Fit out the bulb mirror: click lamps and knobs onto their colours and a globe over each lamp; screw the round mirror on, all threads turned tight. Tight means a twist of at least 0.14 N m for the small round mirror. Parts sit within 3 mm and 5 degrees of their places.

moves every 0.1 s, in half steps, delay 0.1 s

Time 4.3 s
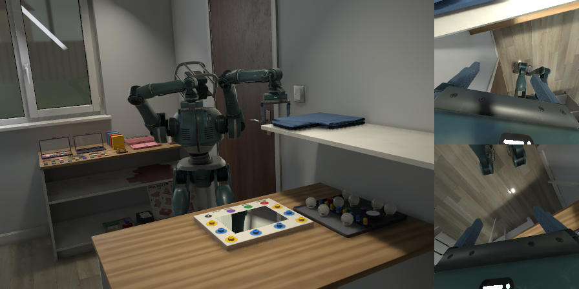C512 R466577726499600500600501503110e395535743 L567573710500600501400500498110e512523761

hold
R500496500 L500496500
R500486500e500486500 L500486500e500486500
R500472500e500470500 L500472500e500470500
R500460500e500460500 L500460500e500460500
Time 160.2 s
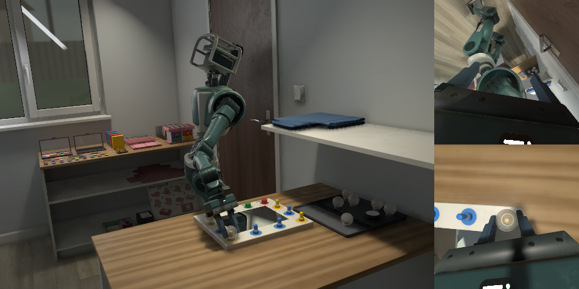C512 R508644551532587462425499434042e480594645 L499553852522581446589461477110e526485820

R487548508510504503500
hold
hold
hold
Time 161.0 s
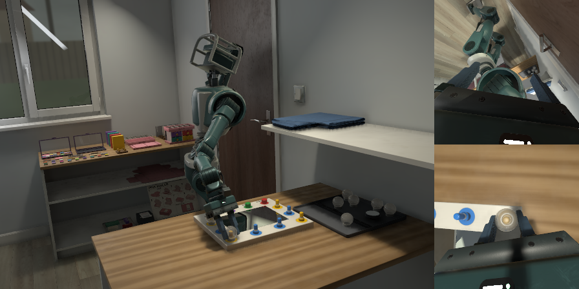C512 R508645551532587462425499434041e481595646 L499552851522581446589461477110e526485820

hold
R502496500
hold
hold
R502496500501500496513
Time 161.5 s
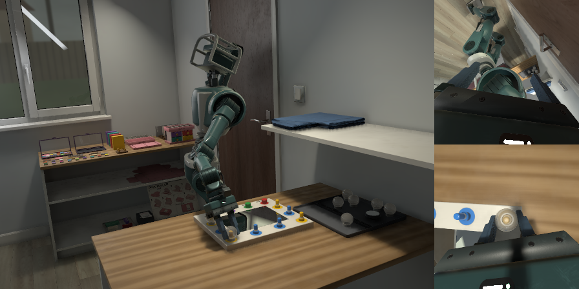C512 R508645551532587462425499434041e480595646 L499552851522582447589461477110e526485820

hold
hold
R498502500502500500500
R498490500
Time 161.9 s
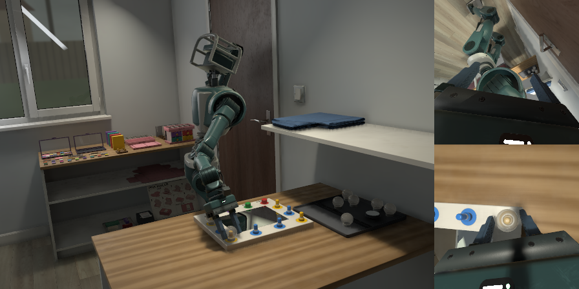C512 R508644551533587462425500434054e480595646 L499552851522582447589461477110e526485820

R500466502
R513442510500498500500
R531424523498492498500
R557436540498486498500e484508514
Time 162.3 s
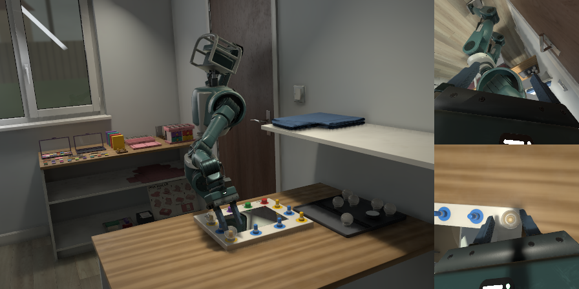C512 R510635552533587463426500433054e478593646 L499552851522582447589461477110e526485820

R585468558498480498500
R601498571497478495500
R605508575497476494500
R605510575499474494500e511532520
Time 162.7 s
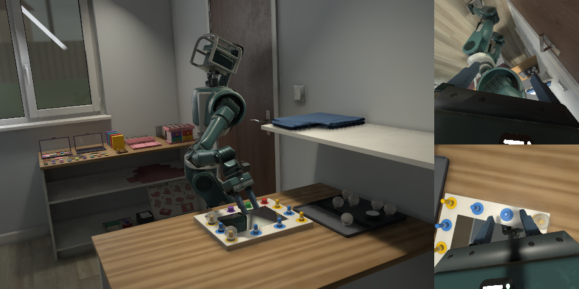C512 R528629565541585466436499423054e475597650 L499552851522582447589461477110e526486820

R607508576499474496500e518530515
R605508575497476495500
R603508575499476494500
R603508575499476494500
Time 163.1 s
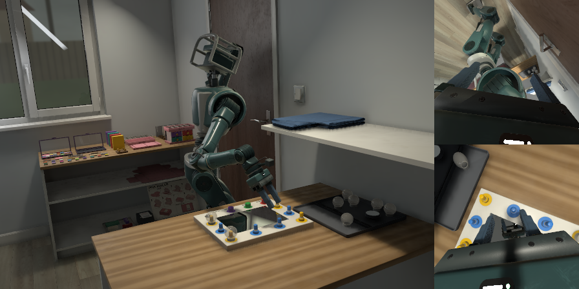C512 R551630582549583472452499412054e478603653 L499552851522582447589461477110e526486820

R605508575499474494500
R603508575499476494500e535516499
R602506577499476494500e541516498
R602506577499474494500e544512492
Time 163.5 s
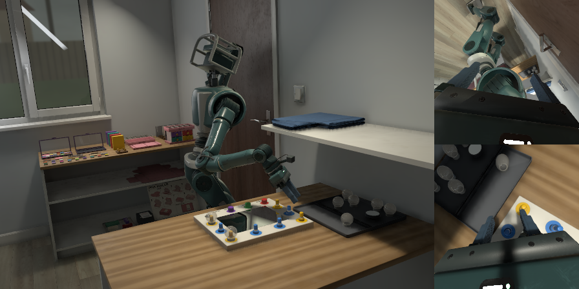C512 R574632599557580481469500405054e484607653 L499552851522582447589461477110e526485820

R602506577499476496500e548508489
R599508574499476496500e552508489
R597510572499476494500
R579520556501482494500
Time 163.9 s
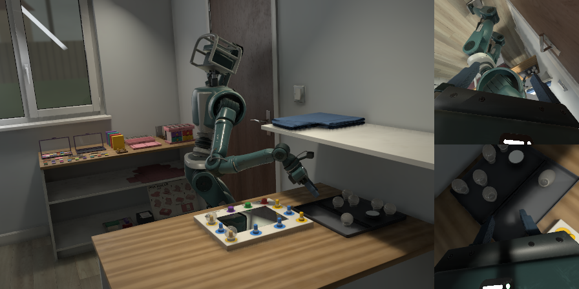C512 R597633616562578492488499401054e495609651 L499552851522581447589461477110e526485820

R548530529500492498500
R525528512
hold
R500504500
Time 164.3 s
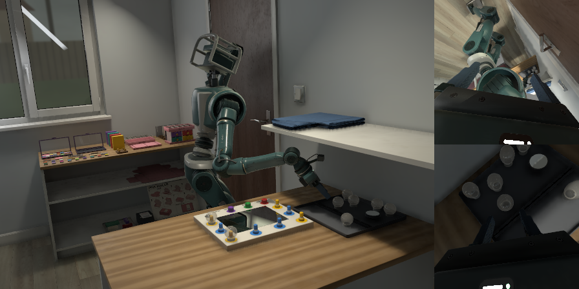C512 R607638622564577495493500400054e503610651 L499552851522582447589461477110e526486820

hold
R500502500500498500500
R500500500
hold
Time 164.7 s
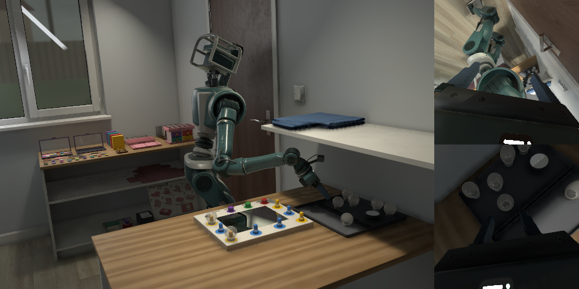C512 R607639622564577496494499400054e503610651 L499552851522582447589461477110e526486820

hold
R516512498
R533524497
R541530496
R541530496
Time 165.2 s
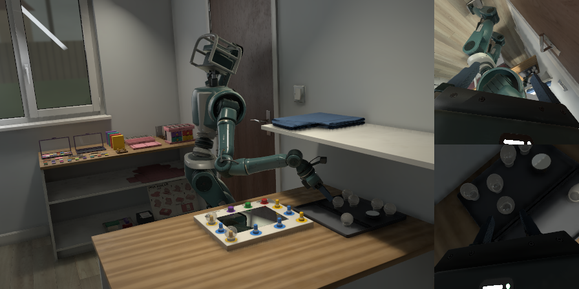C512 R611641622564577496494500400054e506610651 L499552851522582447589461477110e526486820

R537526497
R529522498
R516514498
hold
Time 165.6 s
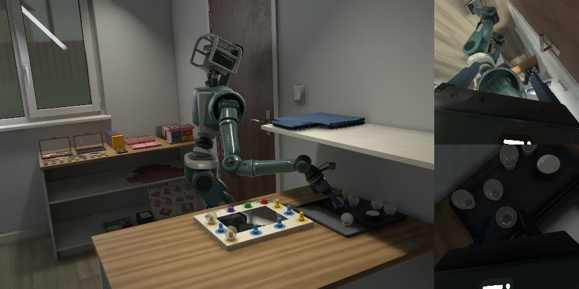C512 R619647622564577496494500400054e514611651 L499552851522582447589461477110e526486820

hold
R500500500500502498476
hold
R500500502500500500500
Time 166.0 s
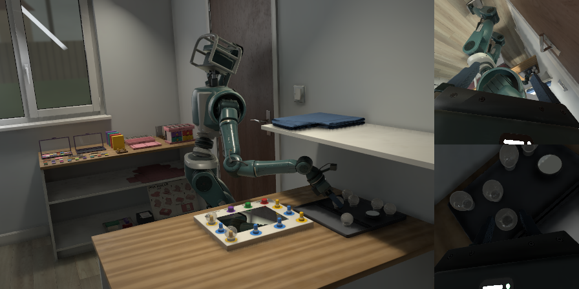C512 R619648621564576496494500400053e514611651 L499552851522582447589461477110e526486820

hold
R500500500
hold
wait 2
R494480497
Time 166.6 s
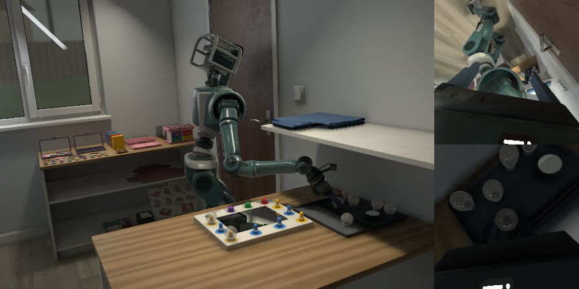C512 R619648622564576496494500400042e514611651 L499552851522582447589461477110e526486820

R483458494500502500500
R450450483500506500500e458494494
R417450472502510500500e433498501
R398454465502512500500e422498507
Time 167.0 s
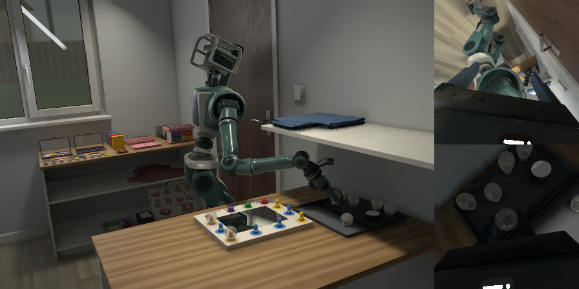C512 R614641620564576494491500400042e509610650 L499552851522582447589461477110e526485820

R392458461500514500500
R388468460500514500500
R386480460500514500500
R385490460500514500500
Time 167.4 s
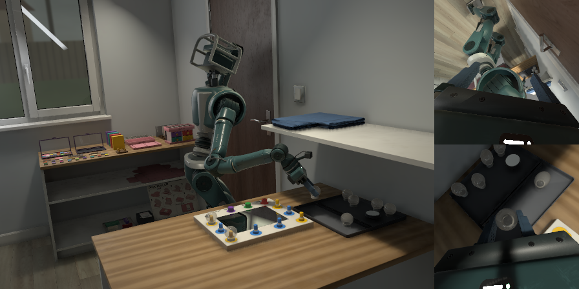C512 R590631611564576488481500402042e492609653 L499552851522582447589461477110e526485820

R383496457502514500500e434500537
R383500459502512502500e440498538
R385502460500512502500
R383502459500514500500
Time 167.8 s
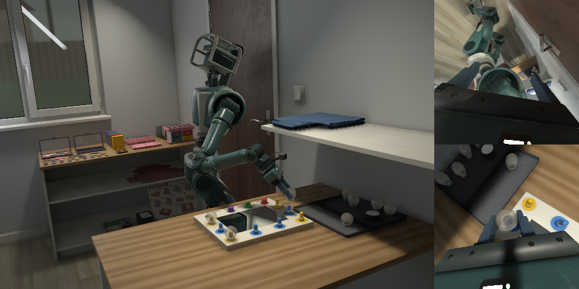C512 R565630602562576482472501404042e477609660 L499552851522582447589461477110e526485820

R383502459500514500500
R385502458500514500500
R387500458500514500500e466490524
R385500460500514502500e471488520
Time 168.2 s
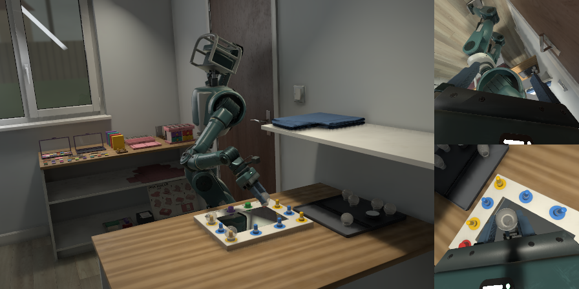C512 R539630593560576476462501408042e465606667 L499552851522582447589461477110e526485820

R384502461500512502500e473484516
R383502459500512500500e474480511
R383502459500514500500e477480505
R388500460500514502500e482480499
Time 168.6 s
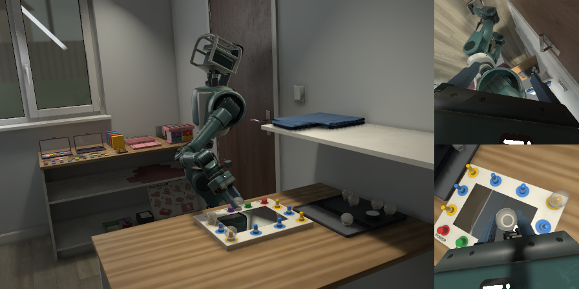C512 R513630584557576470453501412042e459602671 L499552851522582447589461477110e526485820

R396500463500512502500e487480494
R429508474500508500500
R460516482500506500500
R485512492
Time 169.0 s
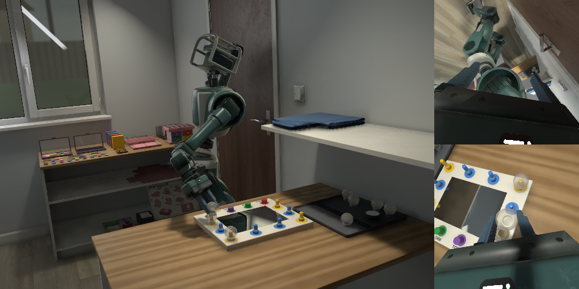C512 R491631577555576465446501416042e457598670 L499552851522581447589461477110e526486820

R496506497
hold
hold
hold
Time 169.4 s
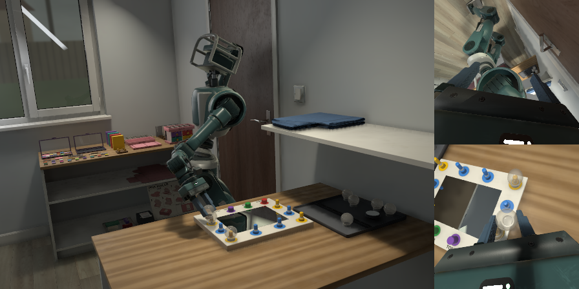C512 R489633575554576465445500417042e457598669 L499552851522582447589461477110e526486820

R520500489
R538504477
R547510468
R547518468
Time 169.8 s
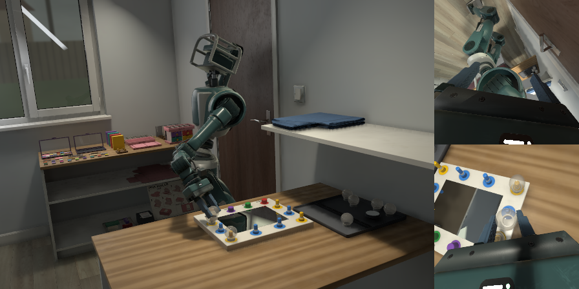C512 R494634572554576465445501417042e459598667 L499552851522582447589461477110e526486820

R529528482
R509536495498500502500
R500530500
R500520500
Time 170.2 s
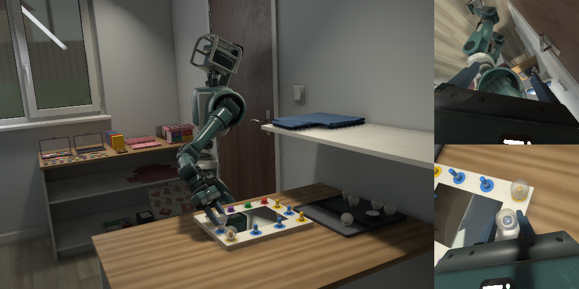C512 R500640569554576464445500417042e463600663 L499552851522582447589461477110e526486820

R498516500
R500518500
hold
R500504502
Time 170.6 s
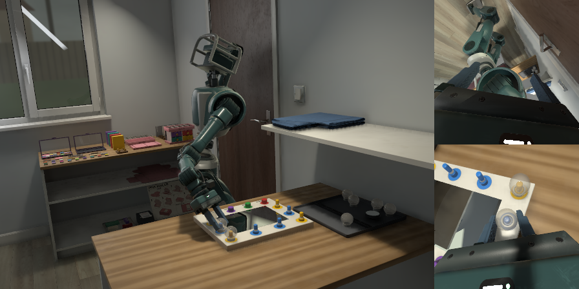C512 R500643568554576464444499417042e464601663 L499552851522581447589461477110e526486820

Re506506501
hold
hold
R497516504504500503500
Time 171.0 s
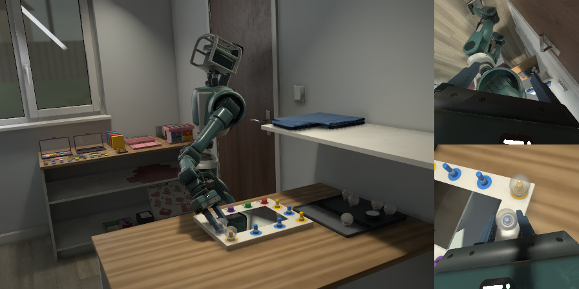C512 R500643568554576464444499417042e465602663 L499552851522582447589461477110e526485820

R495526505505500505500
R493536507505502507500
R493544509507502507500
R493546509
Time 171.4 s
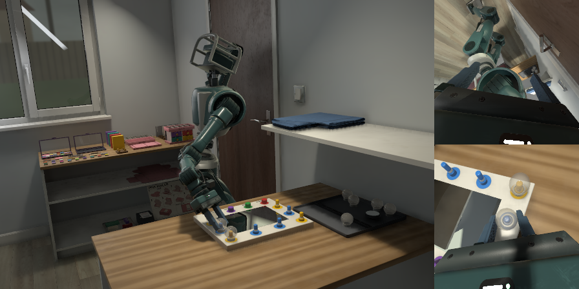C512 R499643568552577463444498417042e465601663 L499553852522581446589461477110e526485820

R495546509
hold
hold
hold
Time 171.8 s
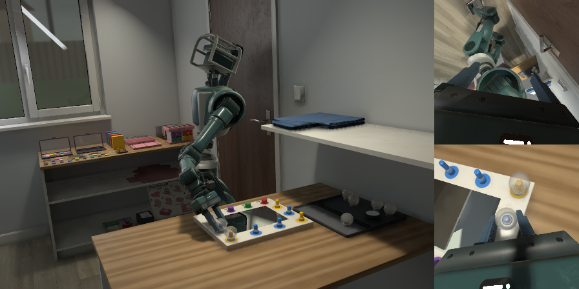C512 R499644568552577463444498417041e465602663 L499553852522581446589461477110e526485820

R497526508508500503500
R499512504506500501500
R502504502506500499500
R502498500505500497500
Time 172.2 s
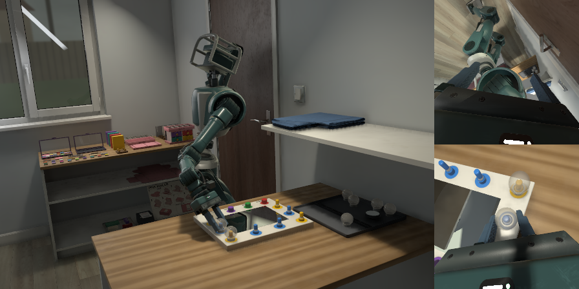C512 R499644568552577463444498417041e464602663 L499552851522581446589461477110e526486820

R502496500
hold
R502494500
hold
hold
R500500500500500500500
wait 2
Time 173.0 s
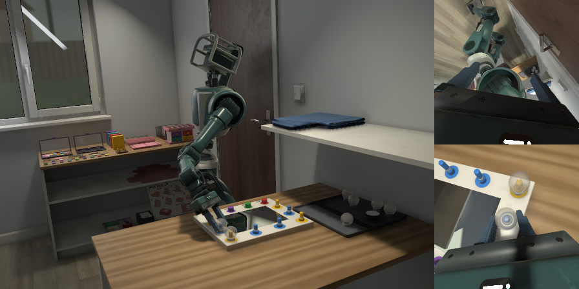C512 R499644568552577464444498417041e464601663 L499552851522582447589461477110e526485820

hold
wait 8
R500500500500500500513
hold
hold
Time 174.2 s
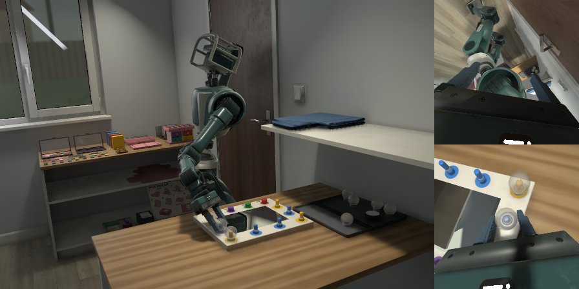C512 R499644568552577464444498417048e464601663 L499552851522582447589461477110e526485820

hold
R500498500
R502478500497500492500
R510452499494500485500
R538438503490500482500
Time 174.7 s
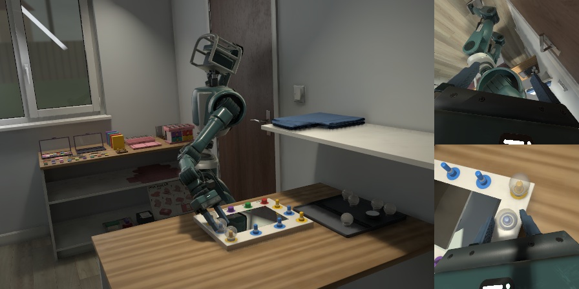C512 R500642568554576463444499417054e464601663 L499552851522582447589461477110e526485820

R572436508487500480500
R597460514488498484500e520532513
R613490516493498489500e533534507
R621504517497500494500e538532501
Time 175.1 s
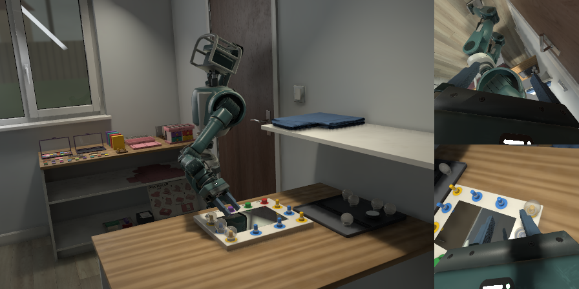C512 R513630570563565457445499417054e465605666 L499552851522581447589461477110e526486820

R619506519497500495500
R619506519497500495500
R619506519
R618506521502500500500e553518481
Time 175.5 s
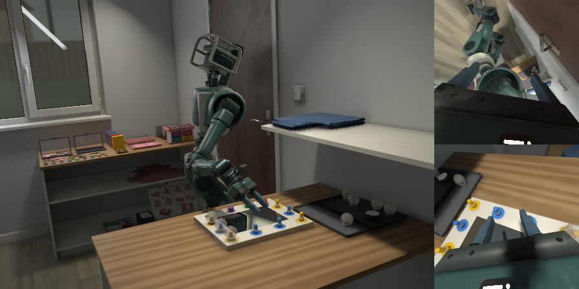C512 R540631574566561456444500417054e473611666 L499552851522581447589461477110e526485820

R616508520503500505500e560514476
R618508521505500509500e565506467
R614508520507500511500
R612510520509500511500
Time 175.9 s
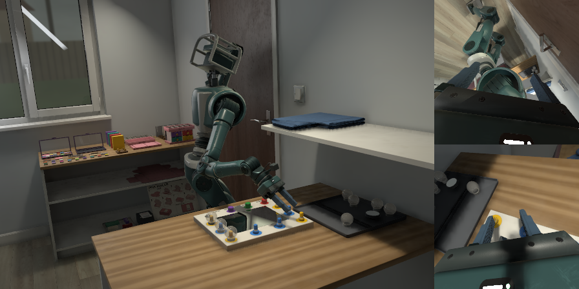C512 R567633579564564457444500417054e487614660 L499552851522582447589461477110e526485820

R614510520508500513500
R612510520508498513500
R602510518509500511500
R575514513507500509500
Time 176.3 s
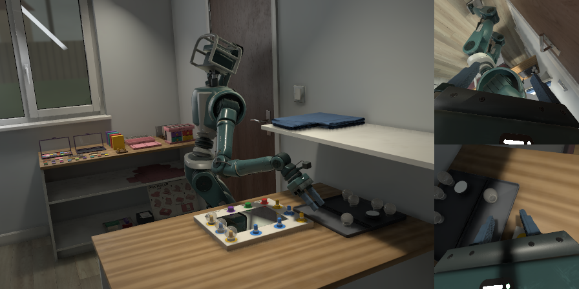C512 R592635583557573462445500417054e504610651 L499552851522581447589461477110e526485820

R546516504503500505500
R522514503502500502500
hold
hold
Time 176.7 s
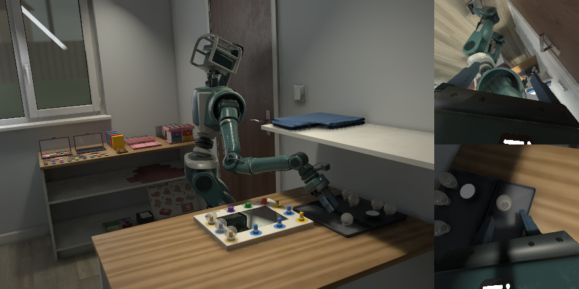C512 R604638585553577464444500417054e514608648 L499552851522581447589461477110e526485820

R500500500
hold
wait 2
R513512492
R527526484
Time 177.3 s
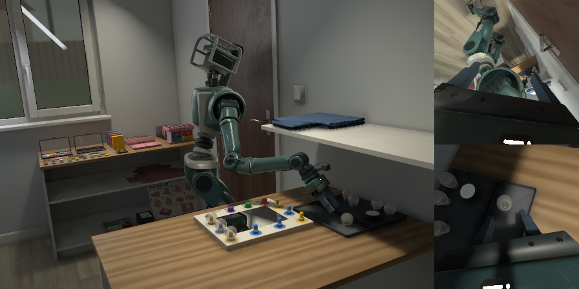C512 R604638585553577464444500417054e515608648 L499552851522582447589461477110e526485820

R533534478e544492500
R536534477e550490501
R531528478
R523522483
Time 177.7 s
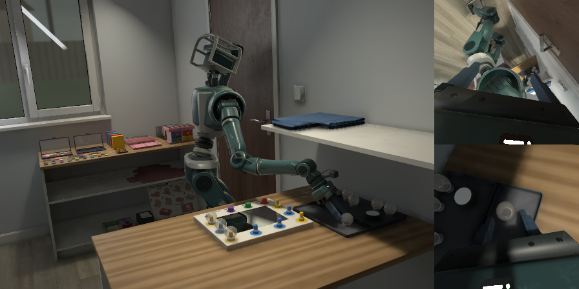C512 R611645580553577464444500417054e524605647 L499552851522582447589461477110e526485820

R514512490
hold
R500502500
R500502500500500500476
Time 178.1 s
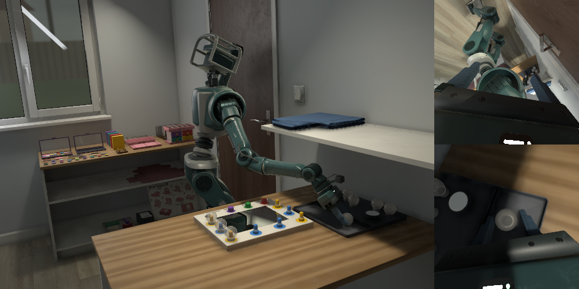C512 R615648578553577464444500417054e529603647 L499552851522581447589461477110e526485820

hold
hold
hold
hold
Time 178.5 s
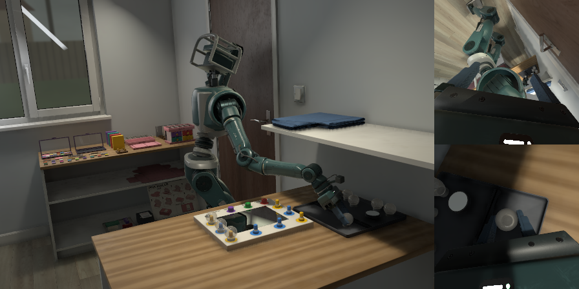C512 R615648578553577464444500417042e529603647 L499552851522582447589461477110e526485820

hold
R494482499
R482464496500502500500
R450460485500508500500
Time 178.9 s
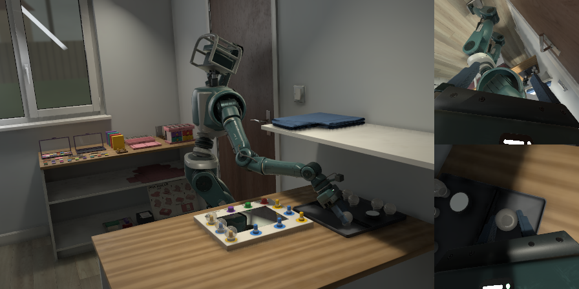C512 R614646578553577464444500417042e528603647 L499552851522582447589461477110e526485820

R415464476500514500500e436512497
R399466472500518500500
R393468471500520500500
R391470471500518500500
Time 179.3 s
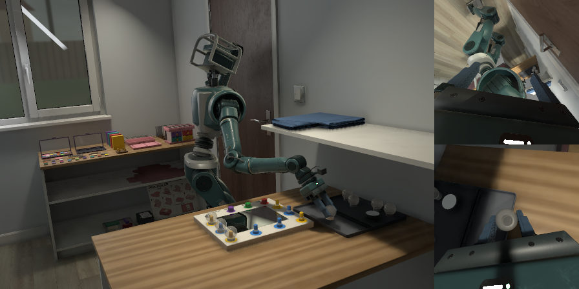C512 R595637572549576458435500424042e515605646 L499552851522582447589461477110e526485820

R389470472500518500500e438510511
R388476480500520500500e443514518
R385482488500520500500e440516524
R385488500500520500500e437516532
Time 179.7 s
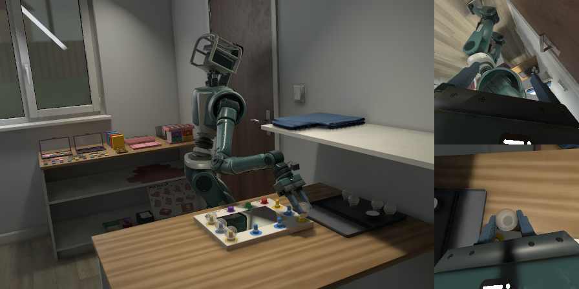C512 R570631567543576452425500434042e501607648 L499552851522582447589461477110e526485820

R382494508500520500500e438518540
R383498514500518500500
R385502516502518500500
R389502517502518500500
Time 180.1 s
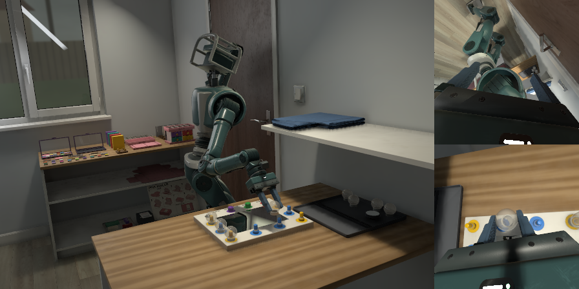C512 R544630569536576446416500445042e487611657 L499552851522582447589461477110e526485820

R397502516500516500500
R428510510500512500500
R463516503500508502500
R486514500
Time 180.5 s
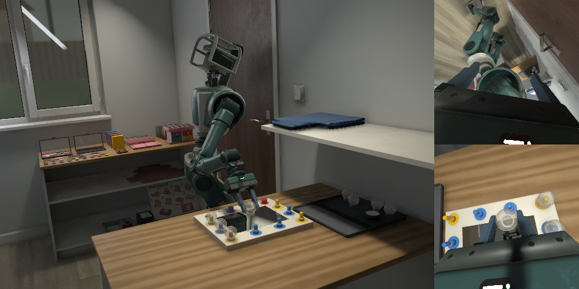C512 R525631572530576443411501455042e476613666 L499552851522582447589461477110e526485820

hold
R500502500
hold
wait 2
R511500481
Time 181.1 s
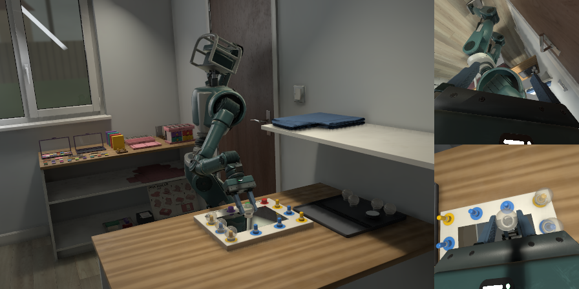C512 R524633572528577442410500456042e476613667 L499552851522582447589461477110e526485820

R520504460e529494468
R525510451
R525518453
R514528470
